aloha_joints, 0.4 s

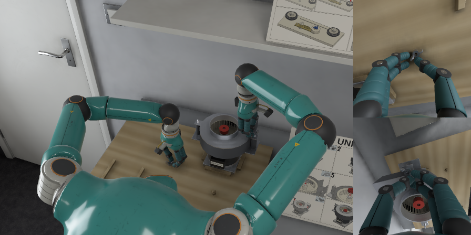R joints 110 51 -90 85 106 -88 -113, 511 -148 195, -1 -9 -100, -98 21 -1, 0, tips 0 -2 144, 12 5 145, -12 -4 143. L joints 81 47 -74 104 -98 83 144, 434 106 33, 0 0 -100, 33 95 0, 9, tips 0 13 146, 12 -13 147, -12 -13 147. Torso joints 478. Base. Camera -441 -353 1207, 64 32 -70, 39 -92 -6
[1.418, 0.829, -1.298, 1.809, -1.716, 1.455, 2.514, 0.07, 0.000, 0.013, 0.146, 0.012, -0.013, 0.147, -0.012, -0.013, 0.147, 1.924, 0.886, -1.562, 1.482, 1.849, -1.541, -1.966, 0.00, 0.000, -0.002, 0.144, 0.012, 0.005, 0.145, -0.012, -0.004, 0.143, 0.478, 0.000, 0.000, 0.000]

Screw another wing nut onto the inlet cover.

[1.418, 0.829, -1.298, 1.809, -1.716, 1.455, 2.514, 0.00, 0.000, 0.005, 0.146, 0.012, -0.005, 0.147, -0.012, -0.005, 0.147, 1.924, 0.885, -1.563, 1.481, 1.849, -1.542, -1.968, 0.00, 0.000, 0.015, 0.135, 0.012, -0.019, 0.130, -0.012, -0.015, 0.136, 0.478, 0.000, 0.000, 0.000]
